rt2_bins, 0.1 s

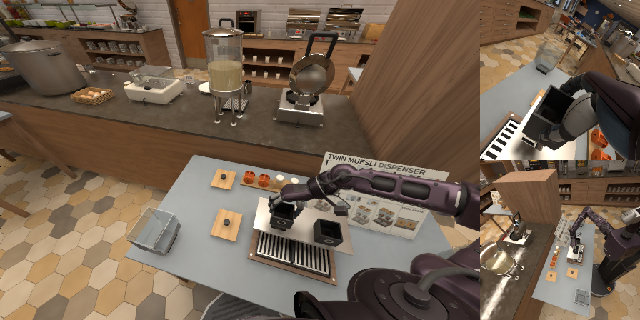R 321 -213 237, -13 25 -96, 48 86 16, 60, tips 13 3 105, 20 77 106, 5 76 105, -8 36 47, -18 35 43. Base. Head -14 46. Camera 128 -23 713, 68 -17 -72, -25 -97 0

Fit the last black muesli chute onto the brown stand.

0 127 127 126 128 128 126 111 127 127 128 128 128 128 128 128 128 128 128 128 128 128 128 128 128 128 128 128
